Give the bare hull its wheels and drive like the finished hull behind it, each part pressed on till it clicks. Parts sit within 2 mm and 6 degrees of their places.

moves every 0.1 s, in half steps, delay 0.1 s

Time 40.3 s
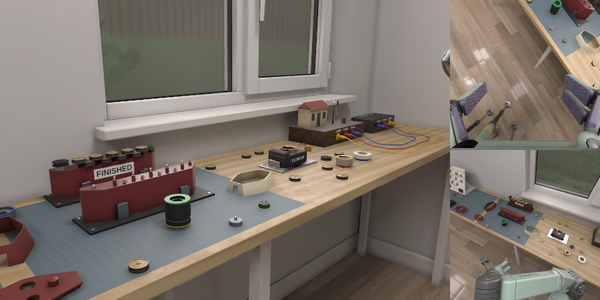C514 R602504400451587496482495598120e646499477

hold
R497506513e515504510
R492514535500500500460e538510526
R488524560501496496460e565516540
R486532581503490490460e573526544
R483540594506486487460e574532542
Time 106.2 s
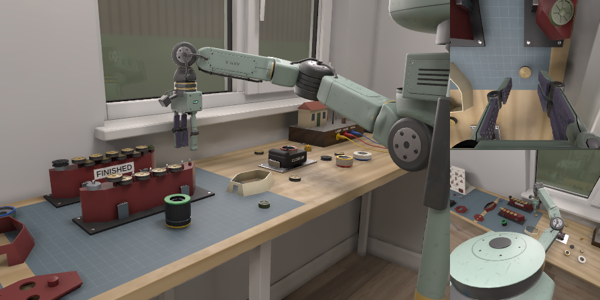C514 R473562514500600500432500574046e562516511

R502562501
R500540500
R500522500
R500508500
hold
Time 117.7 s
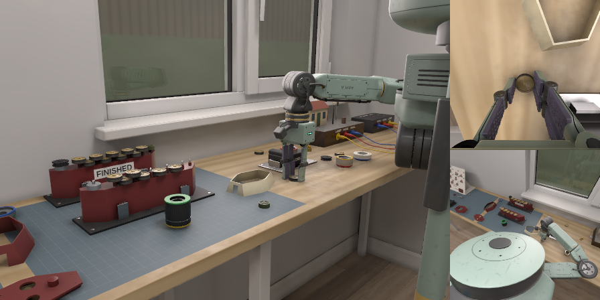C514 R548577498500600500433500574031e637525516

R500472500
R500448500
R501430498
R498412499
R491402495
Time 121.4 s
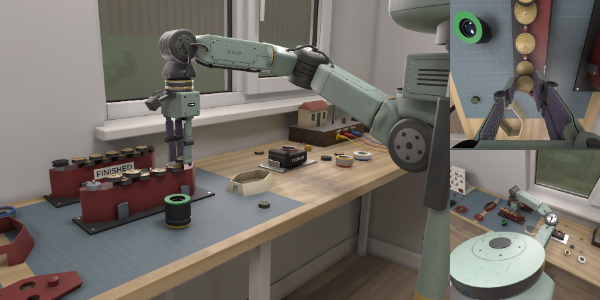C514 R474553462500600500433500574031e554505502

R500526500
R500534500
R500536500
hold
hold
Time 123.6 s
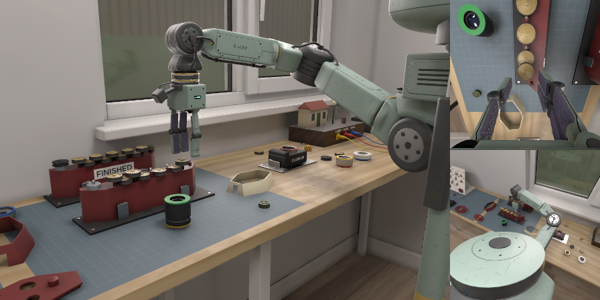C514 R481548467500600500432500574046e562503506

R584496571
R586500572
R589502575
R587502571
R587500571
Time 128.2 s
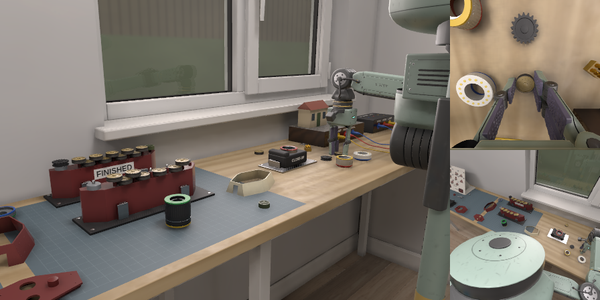C514 R600577565500600500432500574031e662527500

R500470500
R500444500
R500426500
R497406497
R489398491
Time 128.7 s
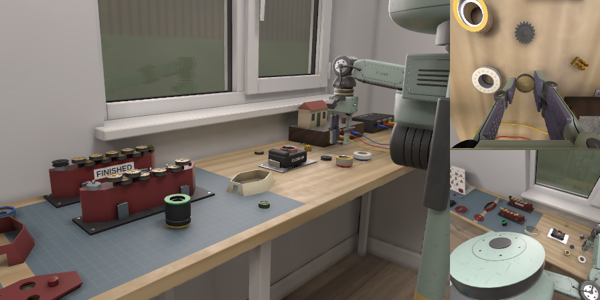C514 R600564565500600500433500574031e661522500

R464412471
R439440451
R422468437
R417488430
R414498428
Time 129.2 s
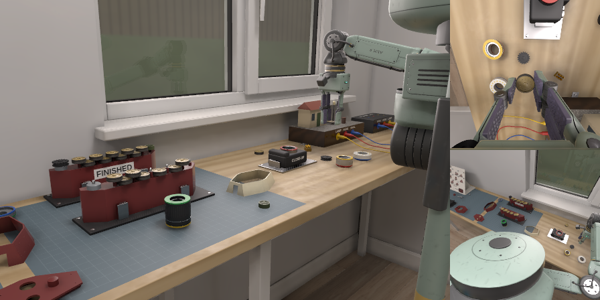C514 R586547554500600500432500574031e656511500

R414500428
R412502428
R413500429
R414500428
R413500427
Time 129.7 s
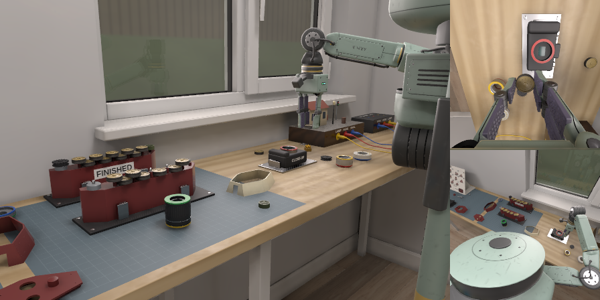C514 R564547535500600500433500574031e647507504

R413500429
R412500428
R413500429e430492526
R414500428e424504531
R413500429e417500526
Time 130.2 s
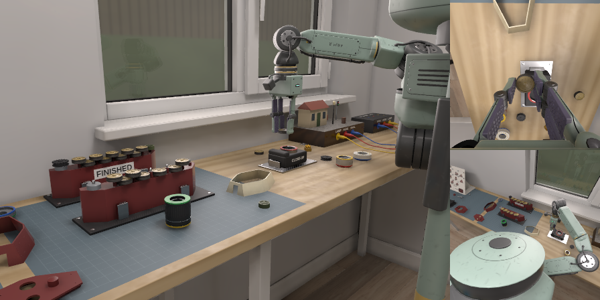C514 R541547516500600500433500574031e631502510

R413500429e410506525
R413500427e404512523
R413500429e405502513
R415500431
R413500427e398500499
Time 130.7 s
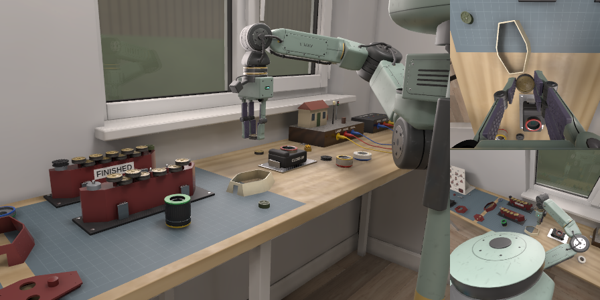C514 R518547497501600500432500574031e607503516

R414500428e393516498
R413500429e396510488
R413500429
R414500428
R414500428
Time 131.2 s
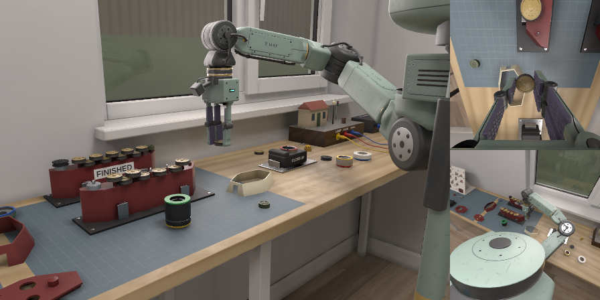C514 R495547478501600500433501574031e579503513

R413500429
R418500433
R424500438
R433506446
R449510458
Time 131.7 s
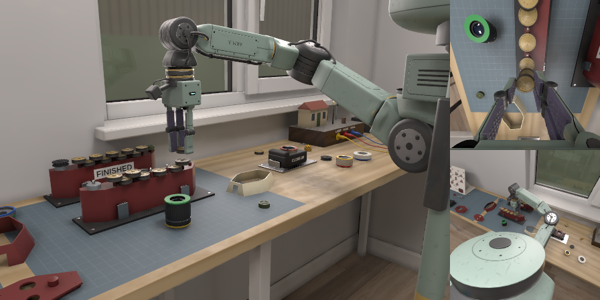C514 R472548459501600500432501574031e552502498

R465516474
R477518484
R489514494
R497508497
R500504500
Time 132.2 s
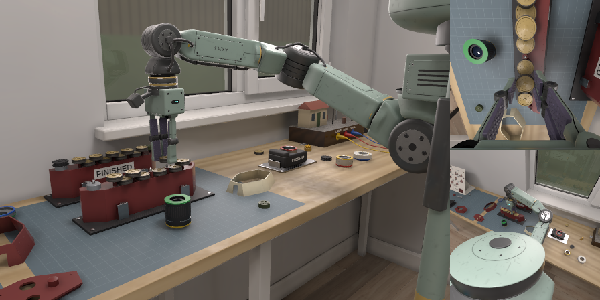C514 R467551455500600500433500574031e546504495

R500502500
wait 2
R500502500
R500506500
R500508500
R500508500
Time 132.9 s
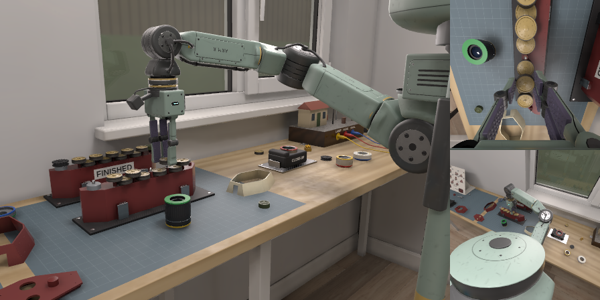C514 R466552455500600500432500574031e546504495

R500508500
R500508500
R500514500
R500522500
R500526500
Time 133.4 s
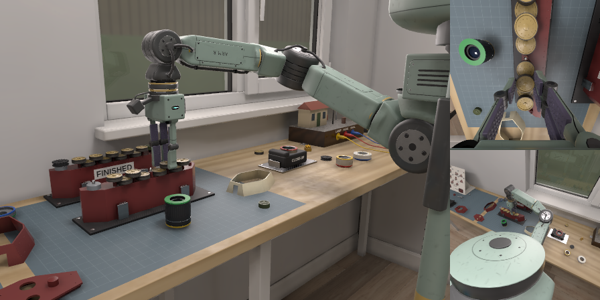C514 R467554455500600500433500574031e546505496

R500534500
R500534500
hold
hold
R500520500
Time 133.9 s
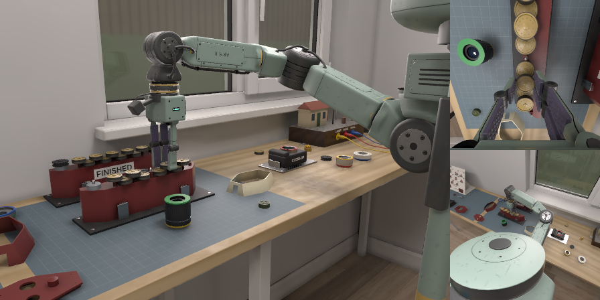C514 R467554455499600500433499574031e546505496

R500508500
R500502500
R500496500
hold
hold
R500496500500500500515
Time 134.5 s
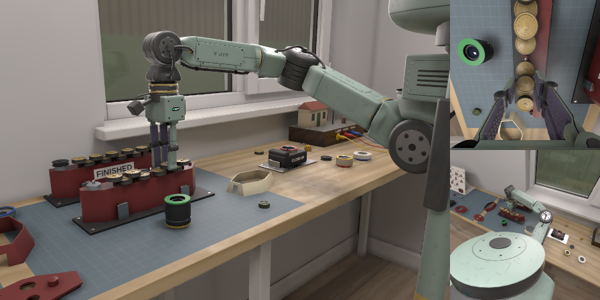C514 R467554455500600500433500574031e546505496

hold
hold
hold
hold
hold
R503490505
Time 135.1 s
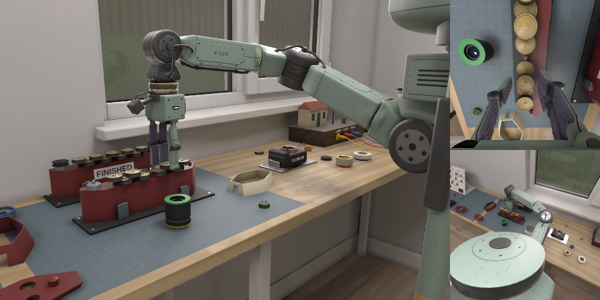C514 R467554455500600500433500574046e546505496

R509472515
R521464538501494498500
R538474567503484500500
R551490590504476498500
R556496602504472498500
